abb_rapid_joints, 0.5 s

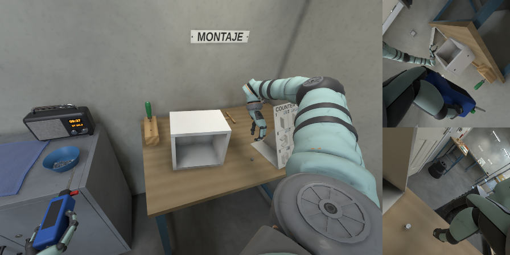R joints 87 90 -116 61 -101 131 -46, 309 -601 156, 0 3 -100, -90 43 2, 25, tips 13 20 104, 20 59 105, 6 58 105. L joints 69 73 -106 134 -66 -49 66, 397 96 177, 94 -35 0, 35 94 0, 36, tips 16 -12 104, 17 -61 106, 4 -61 105. Torso joints 319. Base. Head -38 35. Camera 92 -55 582, 61 -50 -61, -61 -79 3
T_ROB_R: MoveAbsJ [86.5,90.4,-116.4,61.0,-101.3,131.3,-45.9], vmax, fine, tool0;
T_ROB_R: g_MoveTo 25.5;
T_ROB_R: Set_thumb [13.0,20.5,104.1];
T_ROB_R: Set_index [20.2,58.7,105.1];
T_ROB_R: Set_middle [5.6,58.4,105.1];
T_ROB_L: MoveAbsJ [69.3,72.7,-106.4,134.1,-66.4,-48.6,65.5], vmax, fine, tool0;
T_ROB_L: g_MoveTo 36.5;
T_ROB_L: Set_thumb [15.6,-11.9,104.1];
T_ROB_L: Set_index [17.4,-61.2,105.5];
T_ROB_L: Set_middle [3.7,-60.7,104.9];
Set_torso [318.9];
Set_base [0.0,0.0,0.0];
Set_head [-37.7,35.0];

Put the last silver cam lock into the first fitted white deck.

T_ROB_R: MoveAbsJ [72.2,83.7,-116.4,60.4,-93.8,109.7,-45.9], vmax, fine, tool0;
T_ROB_R: g_MoveTo 25.7;
T_ROB_R: Set_thumb [13.1,20.2,104.1];
T_ROB_R: Set_index [20.4,58.7,105.2];
T_ROB_R: Set_middle [5.6,58.6,105.2];
T_ROB_L: MoveAbsJ [69.2,72.6,-106.4,134.0,-66.5,-48.8,65.6], vmax, fine, tool0;
T_ROB_L: g_MoveTo 21.9;
T_ROB_L: Set_thumb [14.1,-29.9,101.1];
T_ROB_L: Set_index [17.6,-46.8,101.5];
T_ROB_L: Set_middle [3.8,-51.8,101.3];
Set_torso [319.8];
Set_base [0.2,-0.1,0.0];
